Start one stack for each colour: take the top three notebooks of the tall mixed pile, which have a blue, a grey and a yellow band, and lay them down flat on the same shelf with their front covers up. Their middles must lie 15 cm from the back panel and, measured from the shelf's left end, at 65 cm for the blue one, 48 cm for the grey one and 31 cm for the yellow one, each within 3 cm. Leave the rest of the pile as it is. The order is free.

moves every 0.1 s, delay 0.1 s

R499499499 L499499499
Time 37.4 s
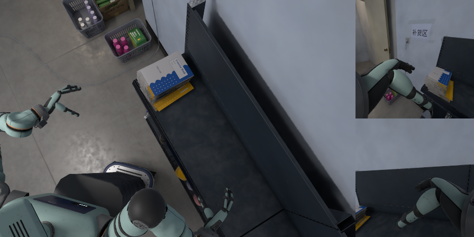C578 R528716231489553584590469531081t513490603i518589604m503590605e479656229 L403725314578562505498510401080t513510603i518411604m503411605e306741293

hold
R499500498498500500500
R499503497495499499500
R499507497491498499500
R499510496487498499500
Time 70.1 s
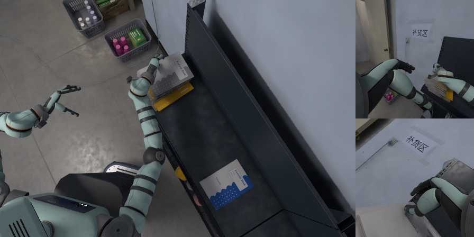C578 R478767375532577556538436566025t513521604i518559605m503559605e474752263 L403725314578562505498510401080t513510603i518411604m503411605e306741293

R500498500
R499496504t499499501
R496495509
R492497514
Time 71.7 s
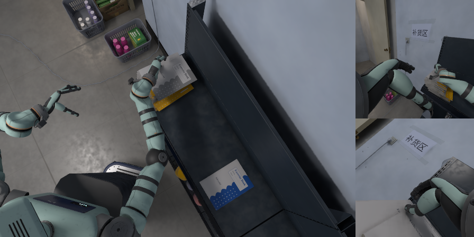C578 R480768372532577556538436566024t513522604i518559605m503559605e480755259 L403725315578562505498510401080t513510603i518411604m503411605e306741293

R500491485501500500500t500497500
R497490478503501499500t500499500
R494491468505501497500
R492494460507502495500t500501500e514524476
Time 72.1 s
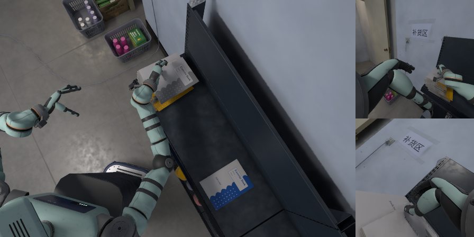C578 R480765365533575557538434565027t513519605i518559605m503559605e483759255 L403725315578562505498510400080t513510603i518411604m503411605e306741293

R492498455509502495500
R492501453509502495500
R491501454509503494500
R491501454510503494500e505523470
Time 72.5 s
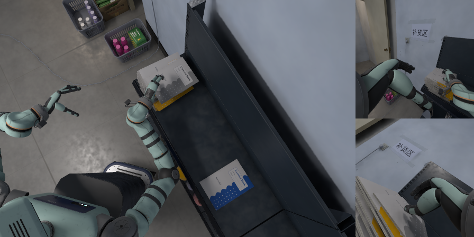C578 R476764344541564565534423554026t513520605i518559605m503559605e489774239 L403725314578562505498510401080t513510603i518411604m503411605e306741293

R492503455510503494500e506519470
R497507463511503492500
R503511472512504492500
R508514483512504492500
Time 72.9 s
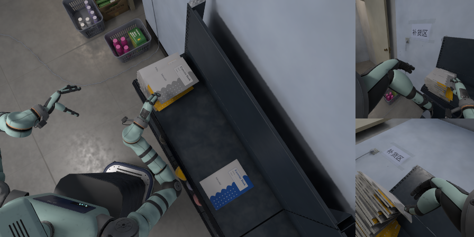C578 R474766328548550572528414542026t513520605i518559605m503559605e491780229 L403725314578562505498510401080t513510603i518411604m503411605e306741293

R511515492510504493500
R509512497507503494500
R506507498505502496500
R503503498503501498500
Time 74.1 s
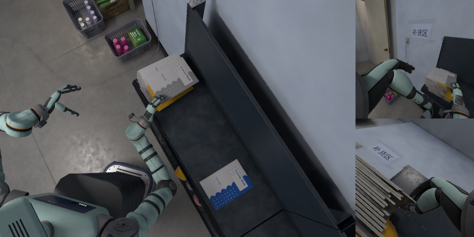C578 R480773333564530571520405523014t513526605i518553605m504553605e486782231 L403725315578562505498510400080t513510603i518411604m503411605e306741293

Rt500505500i500495500m500495500
R501498499t500505500i500494500m500495500
Rt500505500i500494500m500495500
Rt499501500i500494500m500495500
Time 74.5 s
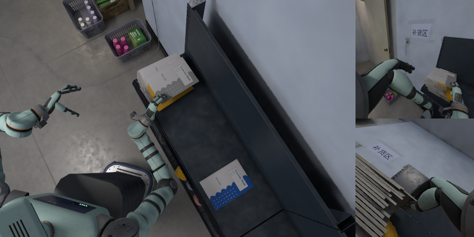C578 R482773333563531571520405523003t513531605i518547606m504547606e486781231 L403725314578562505498510401080t513510603i518411604m503411605e306741293

Rt500507497i499495498m500498498
Rt502520491i499488494m500495496
Rt504531484i498483490m501492494
Rt504531483i498481489m501490495
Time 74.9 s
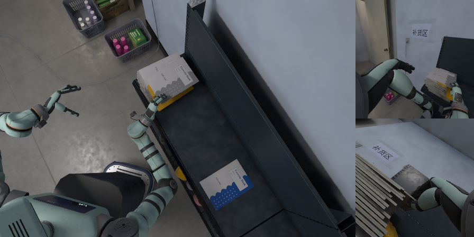C578 R481773334563531571520405523000t513533604i518545605m503545605e486781232 L403725315578562505498510400080t513510603i518411604m503411605e306741293

hold
hold
R500492498501500500500
R500484497502500499500
R501475495503500497500
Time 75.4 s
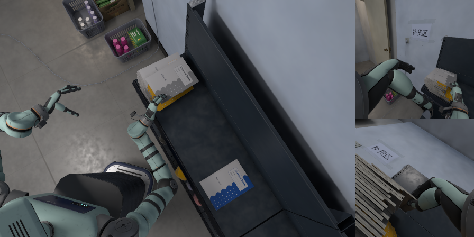C578 R482771333564529571520404521000t513534604i518545605m505545605e487781232 L403725315578562505498510401080t513510603i518411604m503411605e306741293

R503468491504500496500
R509463485505501495500e518491496
R516461478506501495500e523489490
R522467471505501496500t504527485m499489494e525492481
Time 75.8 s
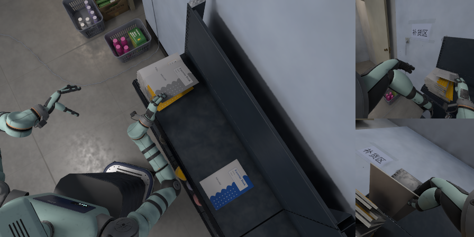C578 R484757328566521573514402516000t513535603i518545605m505546605e494777229 L403725315578562505498510400080t513510603i518411604m503411605e306741293

R526476465504502497500e526493473
R528486462
R528494460500502500500
R525499461
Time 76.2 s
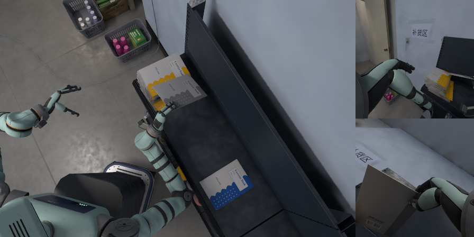C578 R494748315567516573511401512000t512536603i518545605m501546606e503775218 L403725315578562505498510401080t513510603i518411604m503411605e306741293

R522501464500502501500
R519501471e513493471
R514501479500501500500t506525486i498480489m503488492
R507500489
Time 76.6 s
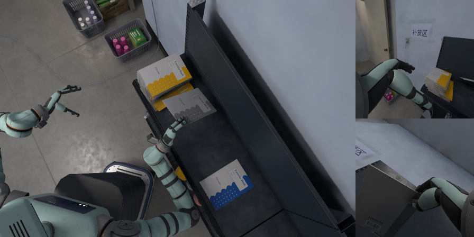C578 R505749299568517571512401512000t512536603i518545605m501546606e511772200 L403725314578562505498510401080t513510603i518411604m503411605e306741293

hold
hold
hold
hold
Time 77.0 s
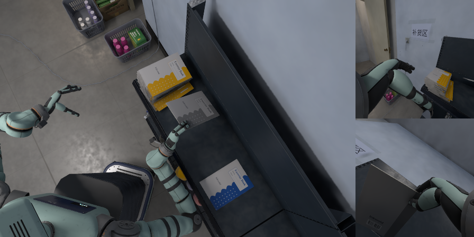C578 R506749298568517571512402513000t512536603i518546605m501546605e512772199 L403725315578562505498510401080t513510603i518411604m503411605e306741293

hold
R499499498t505524487i498479489m504487493
R499499498
hold
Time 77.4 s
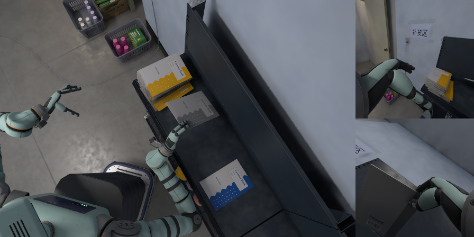C578 R506749297569517571512402513000t512536603i518546605m500546605e511772199 L403725314578562505498510401080t513510603i518411604m503411605e306741293

hold
R505499489
R512499478500500501500
R517499469
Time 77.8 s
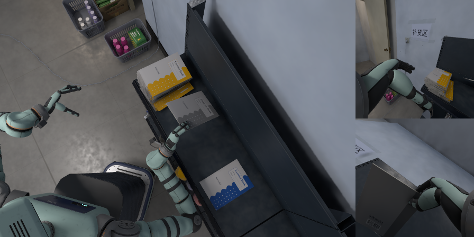C578 R507749296569517571512402513000t513536603i518546605m500546605e512771197 L403725315578562505498510400080t513510603i518411604m503411605e306741293

R521500463e510480459
R524501459499501501500t504524488i498478488m504487492e510473454
R525502457e507470453
R524505458498501501500
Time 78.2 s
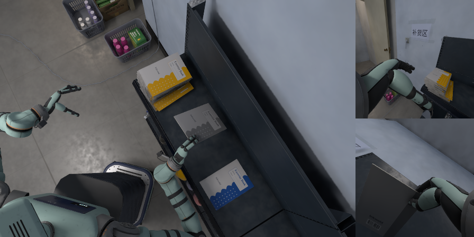C578 R517750278568520571514402514000t512536603i518546605m500546605e517759173 L403724314578562505498510401080t513510603i518411604m503411605e306741293

R522510460497501503500
R517521465495501505500
R512531470493501507500e495481473
R506538477492501508500
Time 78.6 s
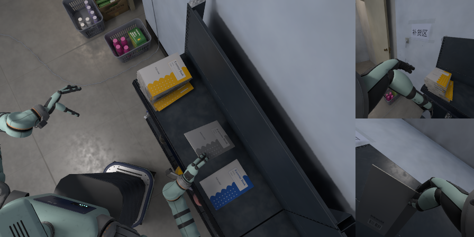C578 R525756263567527569518404520000t512536603i518546605m501545605e516750160 L403725314578562505498510401080t513510603i518411604m503411605e306741293

R499542485491501508500
R494541490492501508500
R492538493494500507500e494513499
R493532496495500505500t502526486
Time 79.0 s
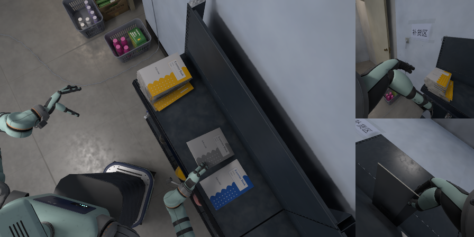C578 R526775256563543565530410531000t514534604i518545605m501543604e513750154 L403725314578562505498510401080t513510603i518411604m503411605e306741293

R495524497497500503500
R496515498498500502500
R498508499498500502500
R499504499
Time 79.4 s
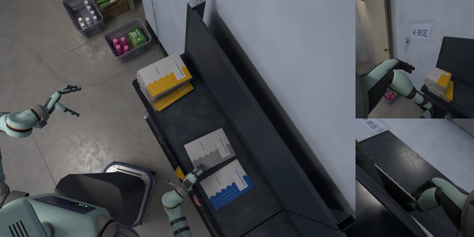C578 R524787255561548563533412534000t513532604i518544605m501544603e510756154 L403725314578562505498510401080t513510603i518411604m503411605e306741293

hold
hold
hold
R500499500500500500500
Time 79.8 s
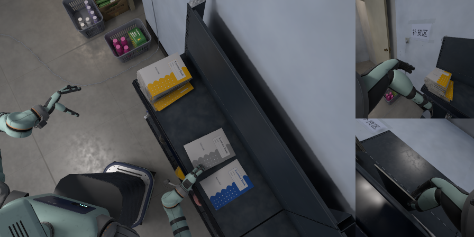C578 R524788254562548562533412535000t513532604i518544605m501544603e510756154 L403725314578562505498510401080t513510603i518411604m503411605e306741293

Rt502529485i499481489m503489495
hold
hold
R500499500500500500500
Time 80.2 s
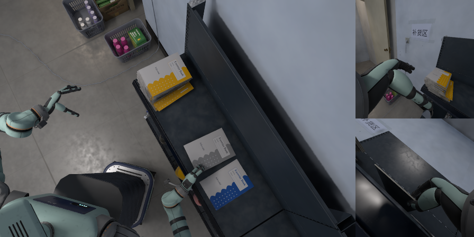C578 R524788254563546563532411534000t513532604i517544604m502544603e510757155 L403725314578562505498510401080t513510603i518411604m503411605e306741293

hold
hold
hold
R500498500496500505500t501521491i500486494m502493497
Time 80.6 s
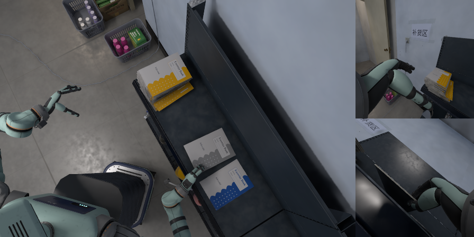C578 R524788255563545563531411533000t513532604i517544604m502544604e509758155 L403725314578562505498510401080t513510603i518411604m503411605e306741293

R500498500494499508500t500506498i500496498m501498499
R500498501493499509500t500499500i501500500m499500500
R501498501492500508500t501499500i502500500m500500499
R501497500492500508500t501499500i501501500m499501500
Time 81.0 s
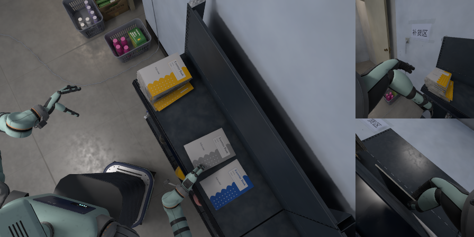C578 R524788255558555560538417540005t512529605i516546605m502547604e512753154 L403725314578562505498510401080t513510603i518411604m503411605e306741293

R499495499493500507500t500501499i500501499m500501499
R493494494494500506500t500497499i500505499m500506499
R487493487494500505500t499493499i500511499m500511500e502484494
R485490485t499492499i501512500m501511501e500486493
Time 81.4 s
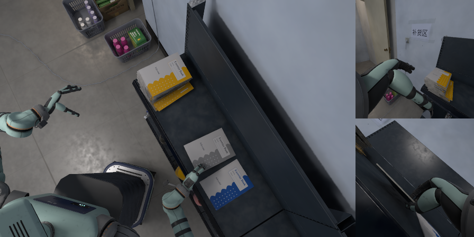C578 R522787253552566554546425548012t513526604i517550604m502550604e513746153 L404725315578562505498510401080t513510603i518411604m503411605e306741293

R486486488t499492500i501508501m501506502
R490484503502500499500t500496500i501502501
R495484522504500497500t500500501m501500500
R495484535504499497500t500502500i500498500e506524527
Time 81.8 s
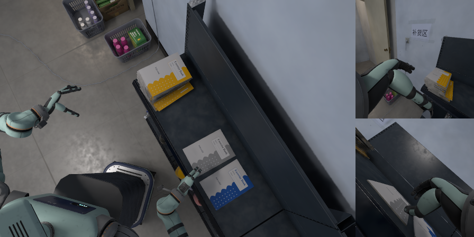C578 R517782250551567553547426548029t512518604i518560605m502559605e513745152 L403725314578562505498510401080t513510603i518411604m503411605e306741293

R492483542502498497500e508525536
R487482546500496499500e507525541
R482482547499495501500e506523544
R480483546499494501500e503520547
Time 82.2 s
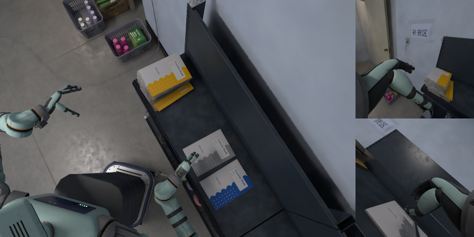C578 R513774271552564557543423548026t512520604i518558605m503559605e516760172 L404725315578562505498510401080t513510603i518411604m503411605e306741293

R479484545498494502500e501517548
R479484545498494502500e499513550
R479483546498494502500e497509551
R479484546497493502500e495506551
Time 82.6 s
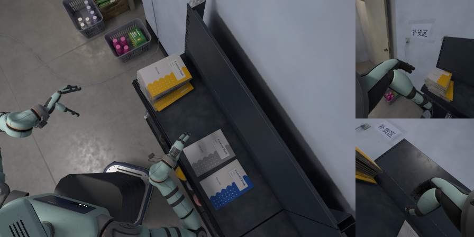C578 R505769289546566559541425553026t512520604i518558605m503559605e516765188 L403725314578562505498510401080t513510603i518411604m503411605e306741293

R479485546497493502500e493503550
R479485546498494502500e491500549
R480485546498495503500e488496548
R480489547498495502500e485494547
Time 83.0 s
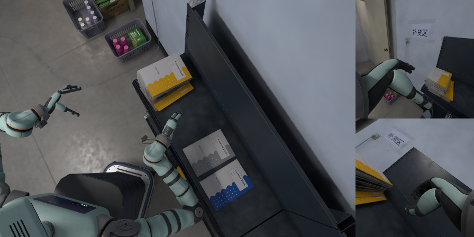C578 R495762313539571559538429560026t512520604i518558605m503559605e511767216 L403725315578562505498510401080t513510603i518411604m503411605e306741293

R481493548499496502500e483493545
R482497548499498502500e479493544
R483500549e476492543
R483501549499500501500e474489541
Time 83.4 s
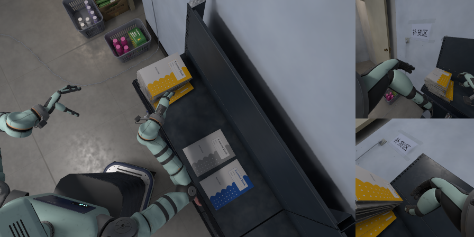C578 R488760332535573559537432563026t512520604i518558605m503559605e505764231 L403725315578562505498510401080t513510603i518411604m503411605e306741293

R484502549498500501500
R484501549
R484502548499499501500
R483502548
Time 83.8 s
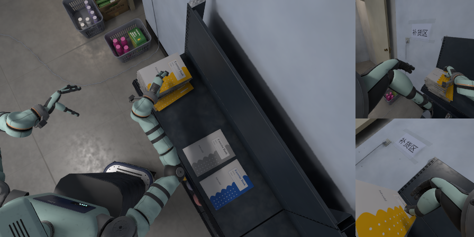C578 R481761355534575557538433565026t512520604i518558605m503559605e492759249 L403725315578562505498510401080t513510603i518411604m503411605e306740293

R484503547499500501500
R487505541499500501500
R489507533
R493511522500500501500
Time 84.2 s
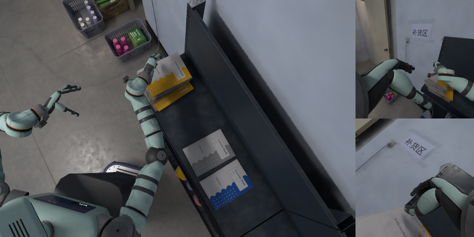C578 R474763378533576556538435566026t512520604i518558605m503559605e469745267 L403725315578562505498510400080t513510603i518411604m503411605e306740293

R496513511
R499511503
R502507498
hold
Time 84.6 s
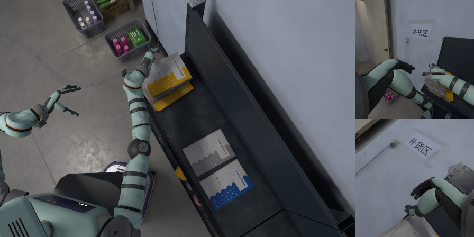C578 R472768383533577555539436566026t512520604i518558605m503559605e460741270 L403725315578562505498510400080t513510603i518411604m503411605e306740293

hold
R501499497
hold
hold
R502499494
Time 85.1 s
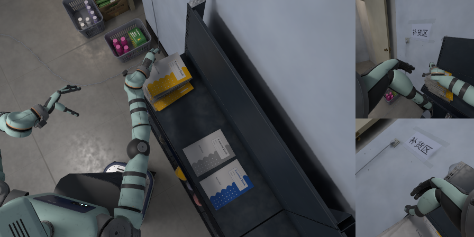C578 R472769383532577556539436566026t512520604i518558605m503559605e459741270 L403725315578562505498510400080t513510603i518411604m503411605e306740293

R505499490
R508498487
R509498485e526511491
R510499484
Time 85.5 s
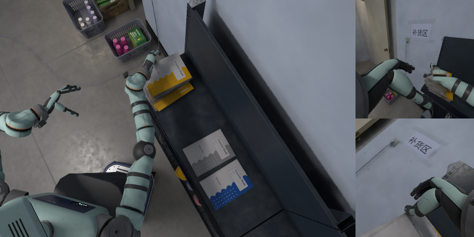C578 R474769380532577555539436566026t512520604i518558605m503559605e467745267 L403725315578562505498510400080t513510603i518411604m503411605e306740293

R509499484t500500501
R509498485t500499501
R509499485
R508499485
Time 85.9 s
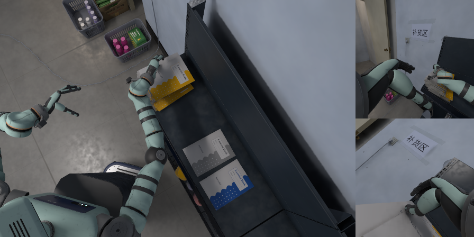C578 R478769373532577556539436566024t513521604i518558605m503559605e479751261 L403725315578562505498510401080t513510603i518411604m503411605e306741293

R508498485t500498500
R505495486t500497500
R500491485501500500500
R496489478503500498500t500499500
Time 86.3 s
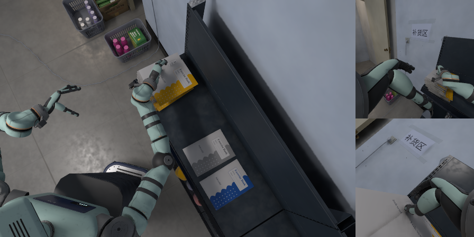C578 R480768368532577556539436566025t513521605i518558605m503559605e484754258 L403725315578562505498510401080t513510603i518411604m503411605e306741293

R494491468505501497500e515515482
R492495459507502496500t500501500e515521476
R492499454508502495500e513526473
R492501453509502494500e510527471
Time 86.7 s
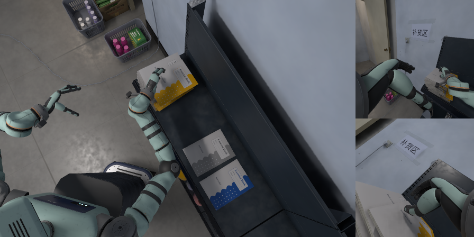C578 R478765355536571560537430561026t513519605i518558605m503559605e490761249 L403725315578562505498510400080t513510603i518411604m503411605e306740293

R492501454510502494500e508525471
R491501454510502494500e506522471
R492503455510503494500e505520471
R497506462511503493500
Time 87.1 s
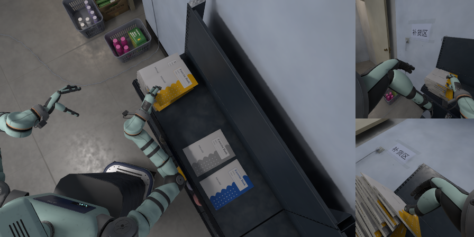C578 R474765335543559569531419550026t513520605i518558605m503559605e494772236 L403725314578562505498510401080t513510603i518411604m503411605e306741293

R502511471512504492500
R507514482511504492500
R511515492510504493500
R510512497508503494500
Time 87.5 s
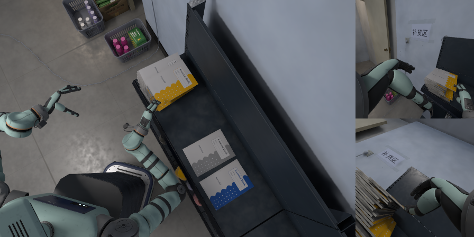C578 R475769322552541575524409534026t513520605i518558605m503559605e496778226 L403725314578562505498510401080t513510603i518411604m503411605e306741293

R506508498506502496500
R503503498
hold
hold
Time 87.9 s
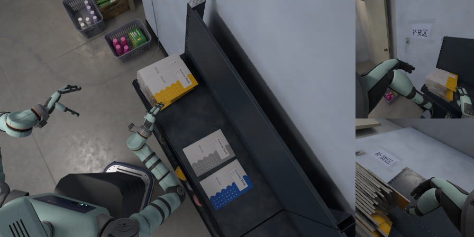C578 R478773322557531576519405525026t513520605i518558605m503559605e495780224 L403725315578562505498510400080t513510603i518411604m503411605e306741293

hold
R496500509500505500500t500503500i500498500m500498500
R494501519500510500500t500505500i500495500m500496500
R500500519500508500500e482499522
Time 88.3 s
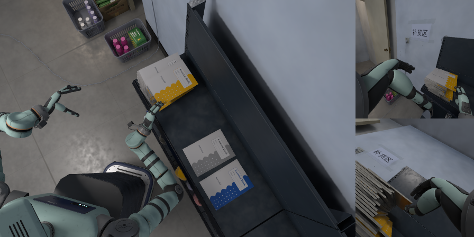C578 R478774325561531573520405523024t513521605i518557605m503558605e493780226 L403725314578562505498510401080t513510603i518411604m503411605e306741293

R507499514t500505500i500495500m500496500
R508498509t500504500i500495500m500496500
R506498504t500504500i500495500m500496500
R504499500t500504500i500495500m500496500
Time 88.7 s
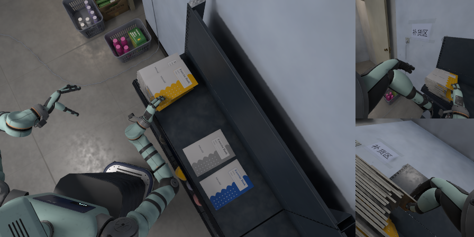C578 R480774331565531570521405522012t513527605i518551605m503552605e489779232 L403725315578562505498510400080t513510603i518411604m503411605e306741293

Rt500504500i500495500m500496500
R500498499t499505500i500495500m500496500
Rt499505500i500494500m500495500
Rt500502500i500496500m500495500
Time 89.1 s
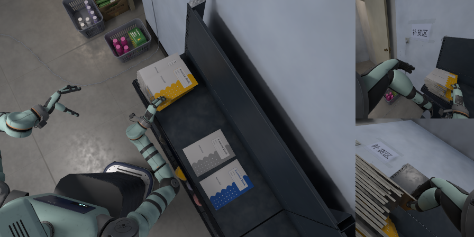C578 R481774331564531570521405523004t513531605i518546606m503548605e489779232 L403725314578562505498510401080t513510603i518411604m503411605e306741293

Rt500500499i500499499m500495500
Rt500503499i500497499m501500500
Rt501516494i499489496m500498498
R500498499t503528488i498483492m501495496
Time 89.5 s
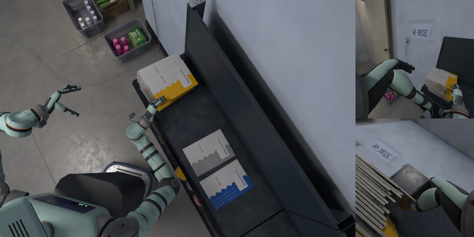C578 R481774331564531570521405522002t513530605i518544606m504545605e489779232 L403725315578562505498510401080t513510603i518411604m503411605e306741293

R500492498501500499500t504534482i497478489m500491495
R500485496502500498500
R501476494503500497500i497477488
R503468492504500496500t504531483
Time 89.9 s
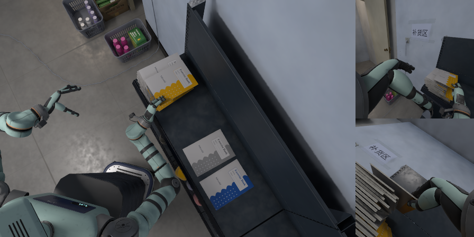C578 R481770330565528571519404520000t513533604i518544606m502544604e490779232 L403725315578562505498510400080t513510603i518411604m503411605e306741293

R510464487505500495500e518489496
R518462481505501495500e525486491
R526467476505501496500e527487483
R530475471504501497500m502490494e528489475
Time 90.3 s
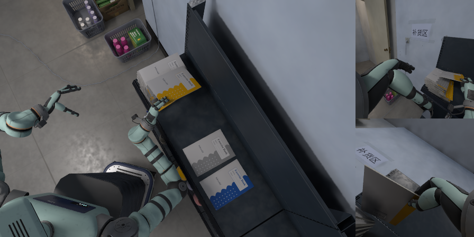C578 R486754324567519572513402514000t511534604i518543606m502546605e497774230 L403725315578562505498510400080t513510603i518411604m503411605e306741293

R531484465e527490468
R529492462e524491463
R526496463500502500500e520492463
R523499466t507529485m501487493e516492465
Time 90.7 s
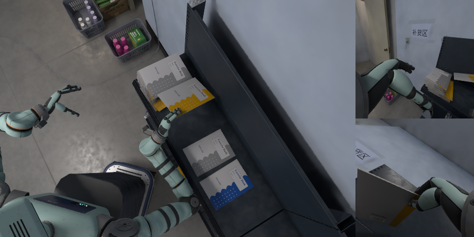C578 R499748309568516572511401512000t511535604i518543606m503547605e510769215 L403725314578562505498510401080t513510603i518411604m503411605e306741293

R518501472500501501500e512493471
R513500479500501501500
R506499489
hold
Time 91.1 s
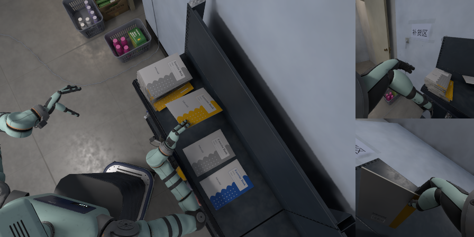C578 R507749298568518571512402513000t511534604i518543606m500546605e515766202 L403725314578562505498510401080t513510603i518411604m503411605e306741293

R499499499
hold
R500500498500500500500
R500508497498500502500
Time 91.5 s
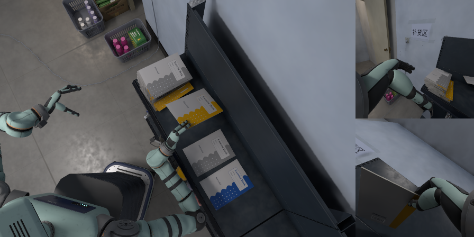C578 R507749298569518571512402512000t511534604i518543606m501546605e515766201 L403725315578562505498510400080t513510603i518411604m503411605e306741293

R500517496495500505500
R500527495492500507500
R499534494491500508500e495508491
R496539494491500509500e493509492
